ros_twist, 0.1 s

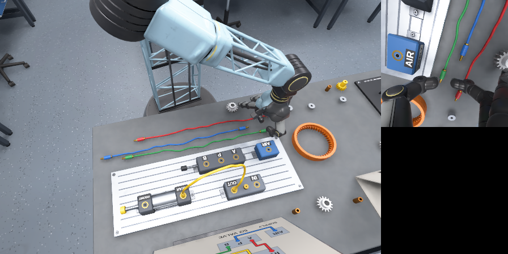R 604 150 45, 2 0 -100, -100 -9 -2, 24, tips 0 -25 158, 30 125 157, 0 23 160, -30 125 157. Base. Camera 906 -273 781, -48 18 -86, 37 93 -2

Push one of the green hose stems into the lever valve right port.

twist: {linear: {x: 0.000, y: 0.001, z: -0.013}, angular: {x: 0.00, y: 0.00, z: 0.00}}
gripper: {position: 0.024}
thumb: {thumb_x: 0.000, thumb_y: 0.000, thumb_z: 0.000}
index: {index_x: 0.000, index_y: 0.000, index_z: 0.000}
middle: {middle_x: 0.000, middle_y: 0.000, middle_z: 0.000}
ring: {ring_x: 0.000, ring_y: 0.000, ring_z: 0.000}
cmd_vel: {linear: {x: 0.000, y: 0.000}, angular: {z: 0.00}}
